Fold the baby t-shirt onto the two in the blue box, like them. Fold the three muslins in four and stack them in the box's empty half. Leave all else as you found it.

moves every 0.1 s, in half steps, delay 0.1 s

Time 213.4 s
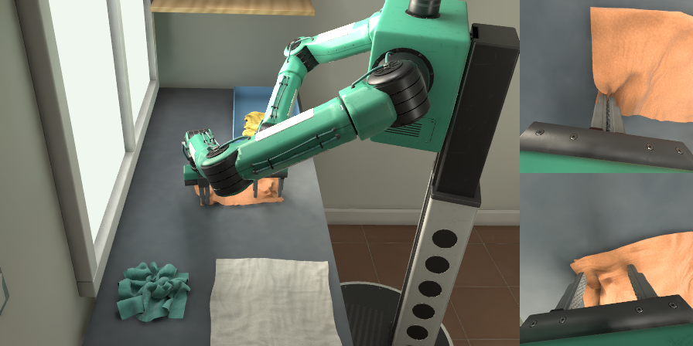C534 R515751592498600500401498488065e542665676 L466750581506600500599494513003e490665498

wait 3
L505506498501500498510
L503506497501500498506
L501506498498500499508
L499506497
L497506497500500500513
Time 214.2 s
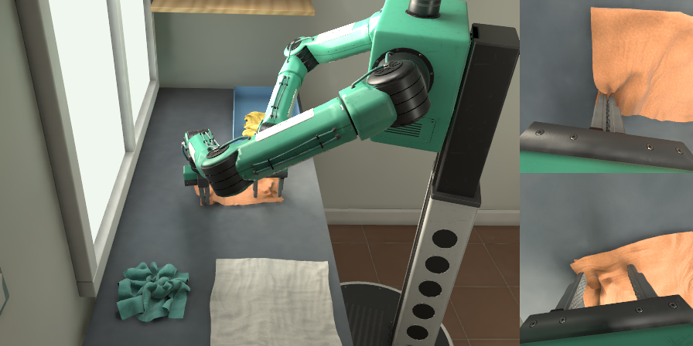C534 R515751592498600500401498488065e542665676 L466750581506600501599494513003e490665498

L493506497
L493506497499500502505
L493506497
L493508495500500500505
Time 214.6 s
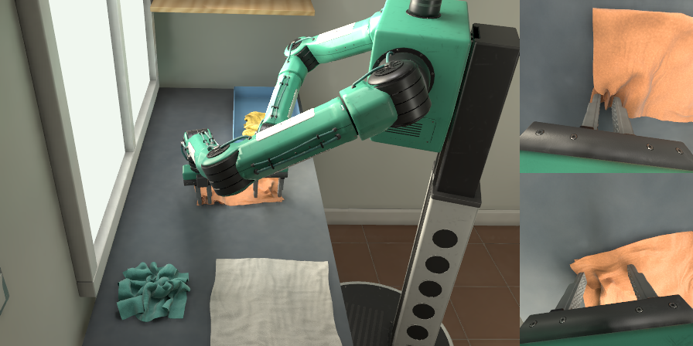C534 R515751592498600500401498488065e542665676 L466750581506600501599494513019e490665498

L493508495500500500500
L493508495499500502505
L491510496
L491510496497500501505
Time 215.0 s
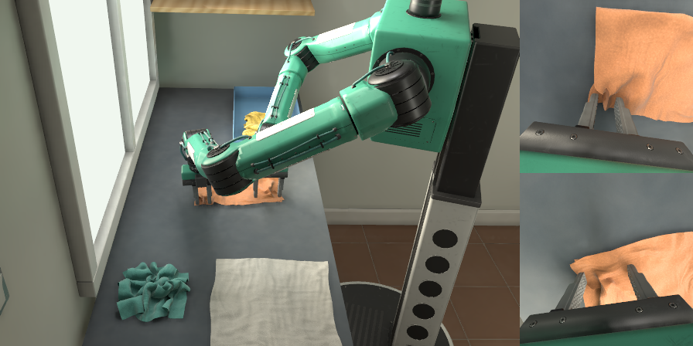C534 R515751592498600500401498488065e542665676 L465750581505600501599495512026e490664498

L493508495
L493510495500500500506
L492510494
L493510495499498502500
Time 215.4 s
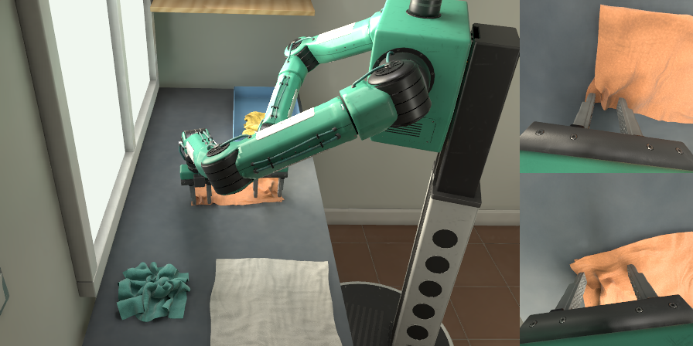C534 R515751592498600500401498488066e542665675 L463750581505600500599495512035e490664498

hold
L500508496499500502500
L500508496499500502500
hold
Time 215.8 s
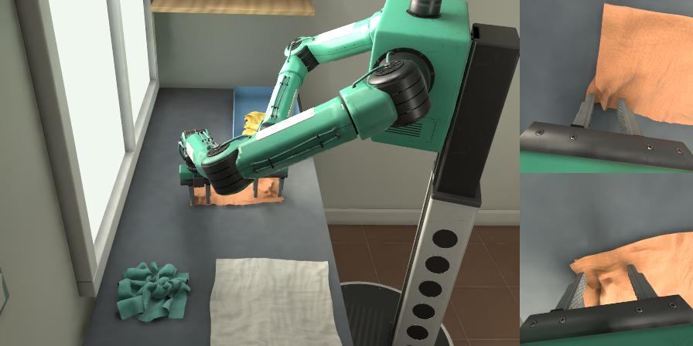C534 R515751592498600500401498488065e542665675 L463750581503600501599497512035e490664498

L498510495
hold
hold
hold
L500508496
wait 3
L502510496499500502500
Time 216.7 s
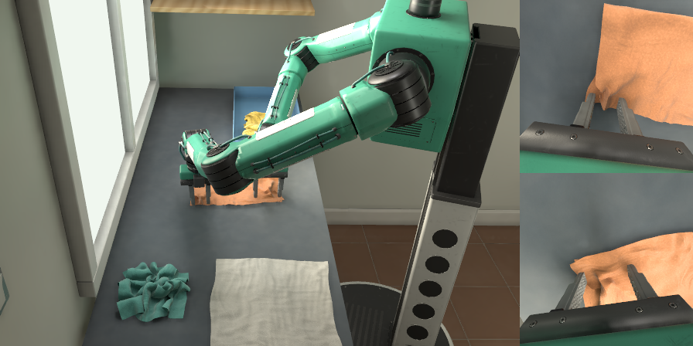C534 R515751592498600500401498488065e542665675 L463750581502600501599498512035e490664498

hold
hold
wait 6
L502508496498500499496
L504508495
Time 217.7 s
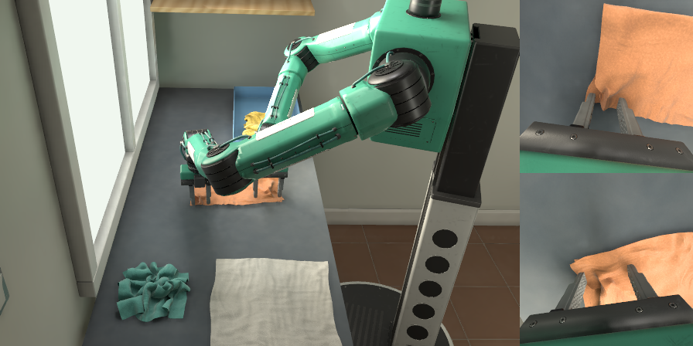C534 R515751592498600500401498488066e542665675 L463751581501600501599499512036e490664498

L508510497499500497496
L510510498
L512510498500500500496
L512510498
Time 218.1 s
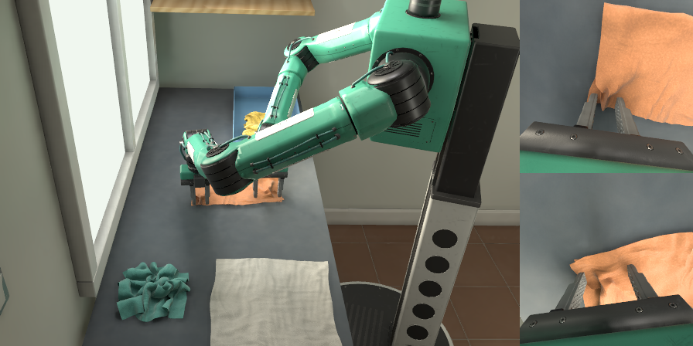C534 R515751592498600500401498488066e542665676 L463751581501600500599499512029e490664498

L512510498499500497496
L512510498
L512510498499500497497
hold
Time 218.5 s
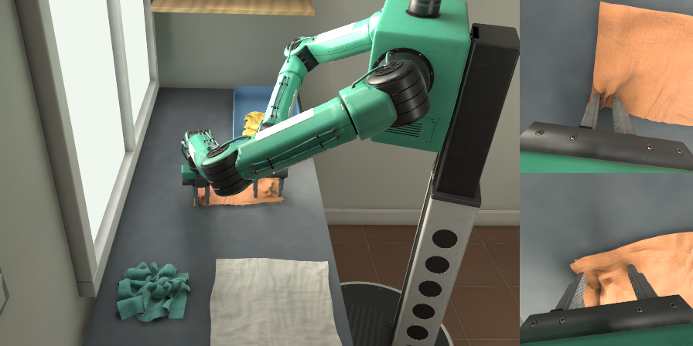C534 R515751592498600500401498488066e542665676 L463751581501600500599499512021e490664498

L512510498
hold
hold
hold
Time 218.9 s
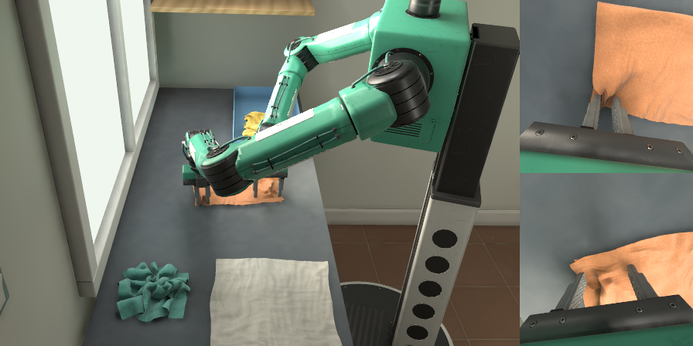C534 R515751592498600500401498488066e542665676 L464751581502600500599498512018e490664497

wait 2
L510510498499500497495
L512508498
L510508498501500498495
L510508498
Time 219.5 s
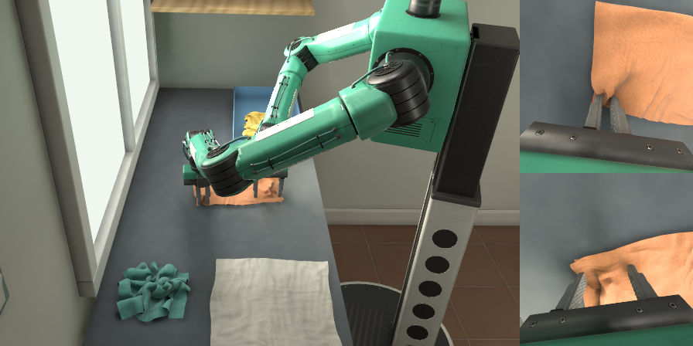C534 R515751592498600500401498488066e542665676 L465751581502600500599498513010e490665497

L509510499499500497497
L512510498
hold
L510508498499500497500
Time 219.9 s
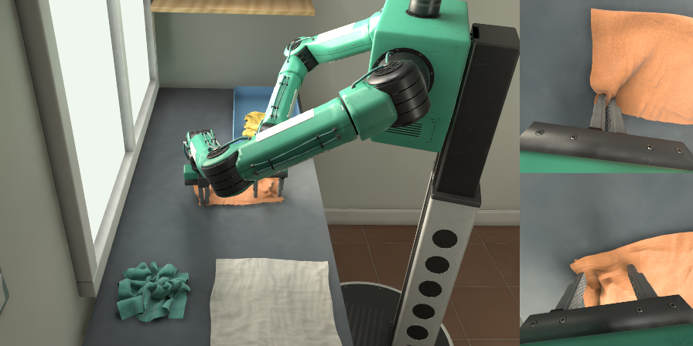C534 R515751592498600500401498488066e542665676 L466750581503600501599497513004e490665497

L509508499
hold
L507510499
hold
L507508499
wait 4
R502494501 L507508499507502499500
R502486501 L507506499515500500500
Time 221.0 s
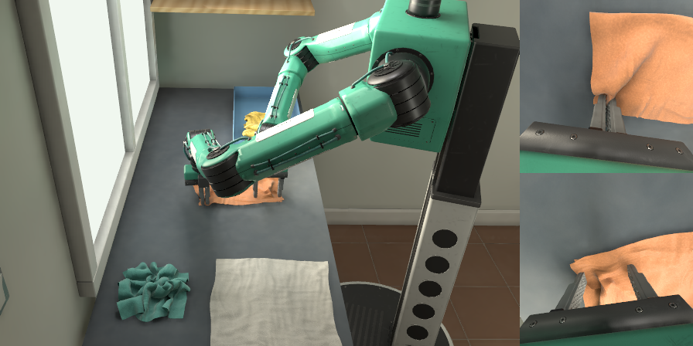C534 R515751592498600500401498488066e542665676 L466750581503600500599497513004e490665497

R500478500 L507504499519500501500
R498476504499498502464 L507502499523500501500
R489476517500498500500 L505500498525500502500
R476476531501496498500 L503500497525500502495
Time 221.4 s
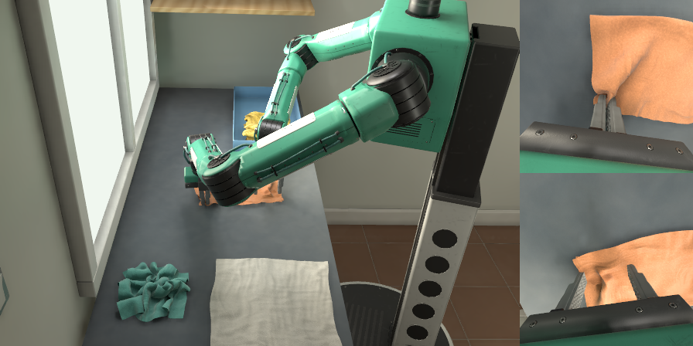C534 R515747592497600500401497487056e542663677 L466750581502599514599496512003e492666489

R461476542501494498500 L503498499525500502500
R450480548499492497500 L503498499525500502500
R438488539499492497500 L503498499521500502500
R428494522500492500500 L502498501516498502500
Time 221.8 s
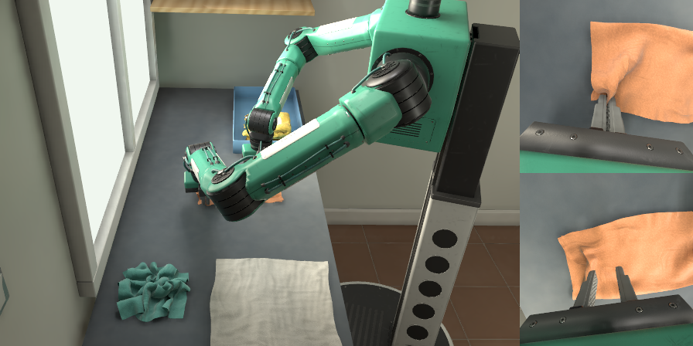C534 R506742601499600500401499483030e542657682 L466750581500595532599496511002e495669480

R415498512500492500500e472486473 L502498501513500501500
R405498510500492500500e469488465
R401498509501494503500e468492458 L500500500504500500500
R406498506501494503500e466496451
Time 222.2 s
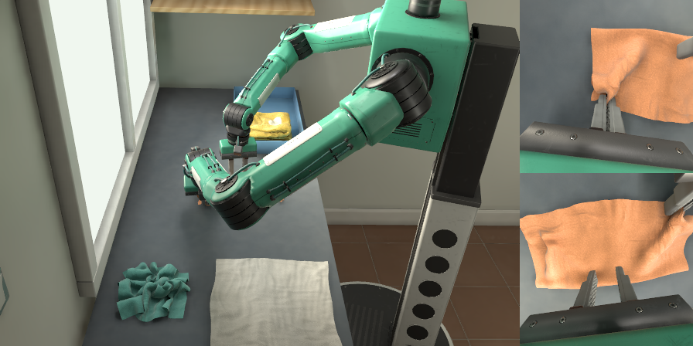C534 R488742604500600500403500477030e537654677 L466749581500592540599495511002e497670476

R421498502
R437498500499498502500
R452504500
R461510499 L502500501502500501500
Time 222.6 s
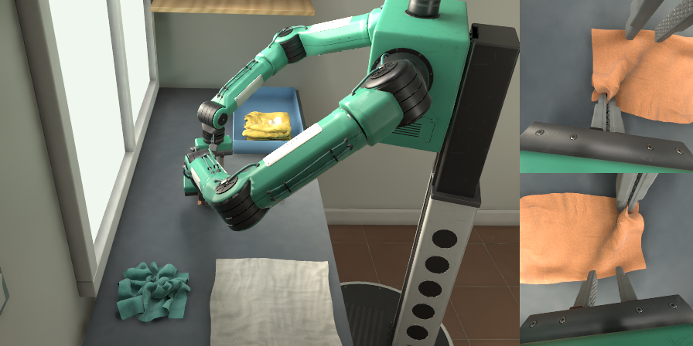C534 R470742605499600500403499474030e532653668 L466749581500591541599495511002e498670475

R470516500
R477518499
R483516499
R488512497
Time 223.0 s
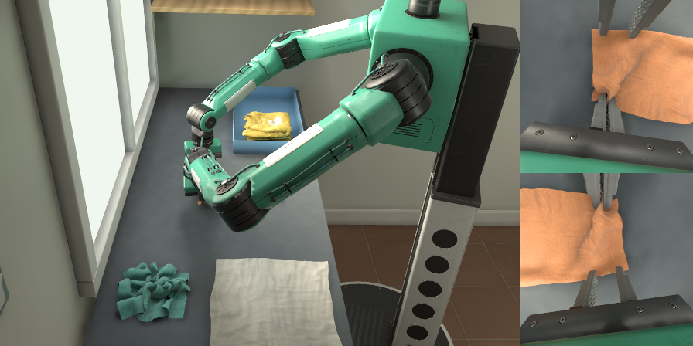C534 R463745605499600500403499474030e529656662 L466749581500591542599495511002e498670475

R496508500
R500502500
hold
hold
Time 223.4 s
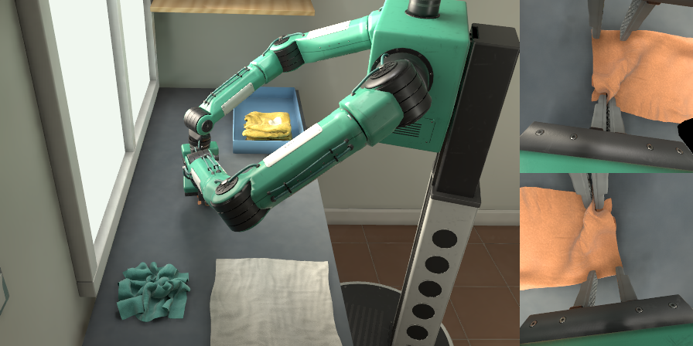C534 R461747604499600500403499474030e529657659 L466749581500591542599495511002e498670475

R506502500
R510508498501500498500
R510512496
R510510496
hold
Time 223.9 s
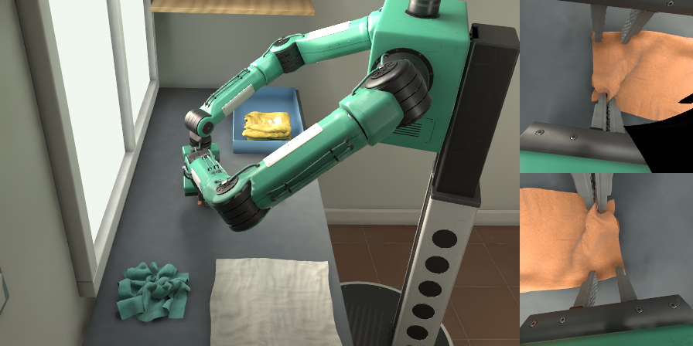C534 R462749604500600500403500474030e529658659 L466749581500591542599495511002e498670475

hold
hold
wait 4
R503498503
hold
